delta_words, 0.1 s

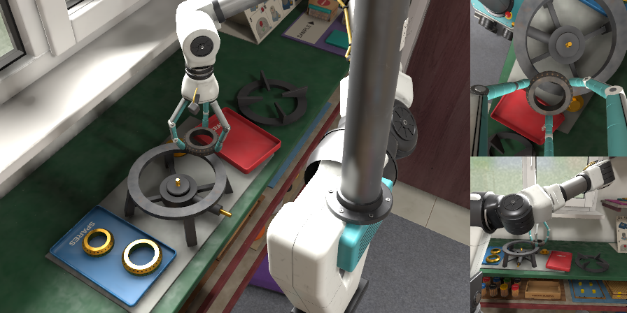R -63 830 835, 0 100 -1, -81 0 59, 83, tips 0 -46 199, 42 25 199, -42 25 200. Base. Camera 966, 2 73 69, 100 -2 0

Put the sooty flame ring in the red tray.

R right 37 down 5 away 62 cw 2 close 15t500525496i466480492m533480492 B500500500
